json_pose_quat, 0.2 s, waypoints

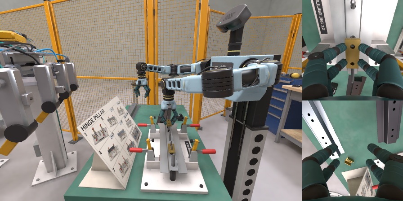R 553 -317 209, 1 0 -100, -87 50 -1, 56, tips 18 -36 131, 19 36 131, -19 37 131, -19 -36 131. L 424 38 136, -2 0 -100, 98 -17 -2, 21, tips 19 18 129, 19 -19 130, -19 -19 130, -19 18 130. Base. Camera 601 752 487, -10 -95 -29, -99 11 -2
{"right": {"position": [0.553, -0.317, 0.209], "rotation": [0.002, -0.501, 0.866, -0.002], "gripper": 0.056, "thumb": [0.018, -0.036, 0.131], "index": [0.019, 0.036, 0.131], "middle": [-0.019, 0.037, 0.131], "ring": [-0.019, -0.036, 0.131]}, "left": {"position": [0.424, 0.038, 0.136], "rotation": [0.008, -0.766, -0.643, 0.010], "gripper": 0.021, "thumb": [0.019, 0.018, 0.129], "index": [0.019, -0.019, 0.130], "middle": [-0.019, -0.019, 0.130], "ring": [-0.019, 0.018, 0.130]}, "base": [0.000, 0.000, 0.000]}

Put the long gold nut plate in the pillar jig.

{"right": {"index": [0.019, 0.037, 0.131], "middle": [-0.019, 0.037, 0.132], "ring": [-0.019, -0.036, 0.132]}, "left": {"position": [0.424, 0.038, 0.130], "rotation": [0.007, -0.766, -0.643, 0.009], "gripper": 0.006, "thumb": [0.019, -0.010, 0.114], "index": [0.019, 0.025, 0.100], "middle": [-0.019, 0.025, 0.100], "ring": [-0.019, -0.024, 0.100]}}
